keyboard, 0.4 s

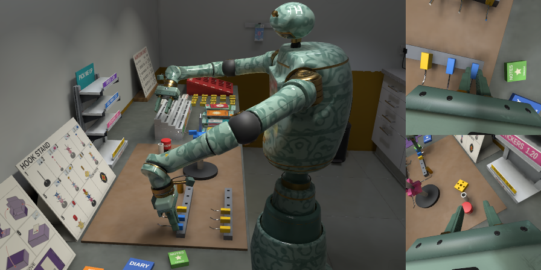R -196 553 1652, -26 71 -66, -93 0 38, 45. L -83 704 958, 26 97 -2, -7 0 -100, 13. Base. Camera 1549, 0 38 92, 100 0 0

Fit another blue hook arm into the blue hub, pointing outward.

L> r23 w1 x13
